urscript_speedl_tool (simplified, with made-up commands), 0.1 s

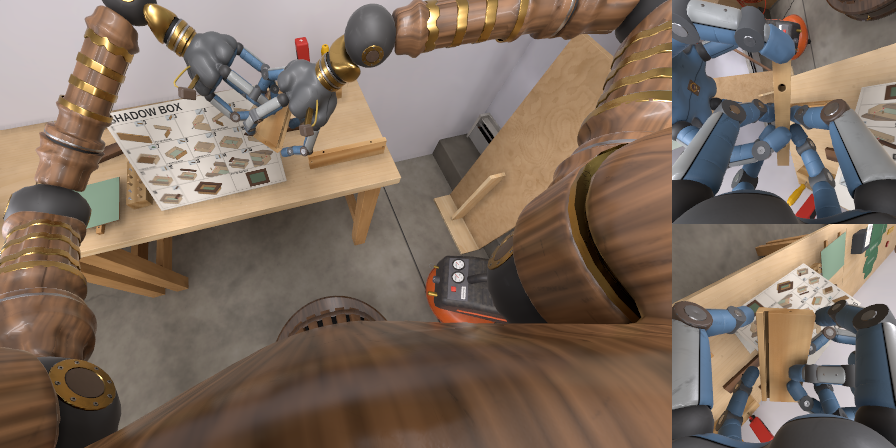R -145 441 457, -71 71 6, -44 -50 75, 105, tips 0 -63 178, 62 2 178, 1 62 178, -67 -1 178. L -163 432 505, 69 71 -13, -59 46 -66, 23, tips 0 20 178, 23 -2 177, 2 -22 178, -18 2 177. Base. Camera 745, 0 91 42, 100 0 0

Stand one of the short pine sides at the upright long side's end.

right: speedl(in_tool([0.000, 0.000, 0.000, 0.00, 0.00, 0.00]), a=5)
right: rq_move(113)
right: set_thumb([0.000, 0.000, 0.000])
right: set_index([0.000, 0.000, 0.000])
right: set_middle([0.000, 0.000, 0.000])
right: set_ring([0.014, 0.002, 0.000])
left: speedl(in_tool([0.000, 0.000, 0.000, 0.00, 0.00, 0.00]), a=5)
left: rq_move(245)
left: set_thumb([0.000, 0.000, 0.000])
left: set_index([0.000, 0.000, 0.000])
left: set_middle([0.000, 0.000, 0.000])
left: set_ring([0.000, 0.000, 0.000])
set_base([0.000, 0.000, 0.00])
